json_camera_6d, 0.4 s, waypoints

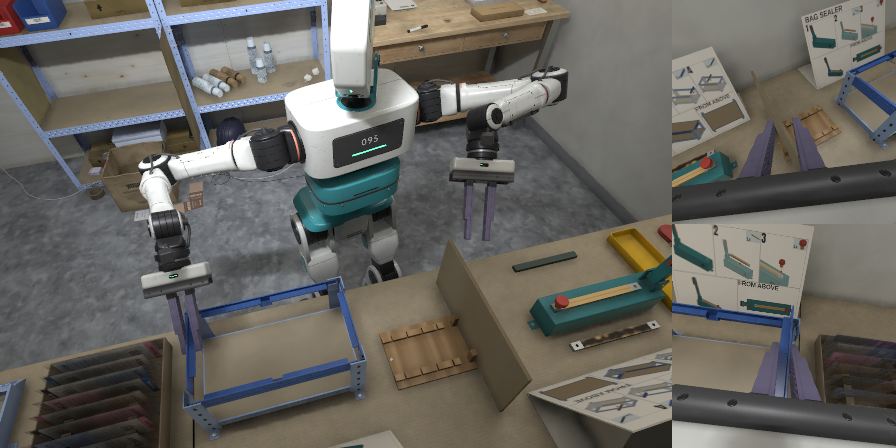R -301 255 824, 21 98 -1, -97 21 -13, 16. L 312 24 871, -7 100 -2, -99 -7 10, 28. Base. Camera 1835, -4 -66 -75
{"right": {"position": [-0.301, 0.255, 0.824], "rotation": [0.120, -0.039, -0.992, -0.970, 0.210, -0.126], "gripper": 0.016}, "left": {"position": [0.312, 0.024, 0.871], "rotation": [-0.100, -0.029, -0.995, -0.992, -0.071, 0.101], "gripper": 0.028}, "base": [0.000, 0.000, 0.000]}

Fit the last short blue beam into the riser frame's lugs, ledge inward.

{"right": {"position": [-0.314, 0.259, 0.827], "rotation": [0.121, -0.038, -0.992, -0.971, 0.204, -0.127], "gripper": 0.000}, "left": {"position": [0.312, 0.024, 0.872], "rotation": [-0.100, -0.028, -0.995, -0.992, -0.070, 0.101], "gripper": 0.028}, "base": [0.000, 0.000, 0.000]}
